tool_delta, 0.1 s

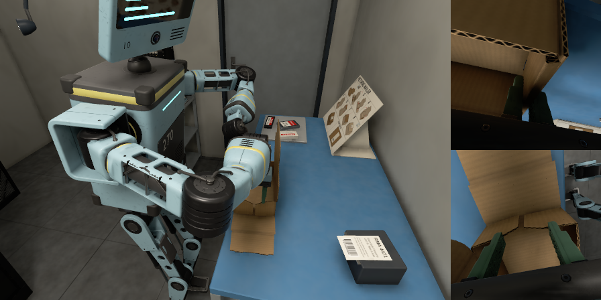R 69 591 631, -1 100 0, -98 -1 17, 60. L 129 623 854, 55 83 -9, 15 0 99, 9. Base. Camera 672, -2 53 85, 100 4 0

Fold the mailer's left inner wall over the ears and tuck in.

R502501513499501500501 L499500503500500501491 B500500500
